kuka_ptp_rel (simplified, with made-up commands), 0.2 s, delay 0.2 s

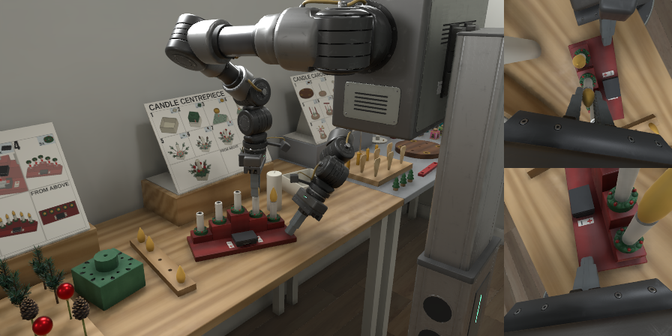R joints 52 12 -125 103 2 -48 73, 326 54 812, 29 55 -78, 88 -48 0, 0. L joints 90 6 -127 105 -54 -9 -142, 426 92 923, 0 0 -100, -54 84 0, 21. Torso joints 882. Base. Camera -339 942 1432, 63 -69 -36, -74 -67 -2

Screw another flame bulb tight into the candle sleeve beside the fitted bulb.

R: GRIP(0.1)
L: PTP_REL {A1 -0.25, A2 0.21, A3 0.46, A4 -0.19, A5 -0.48, A6 -0.01, A7 3.11}
L: GRIP(35.6)
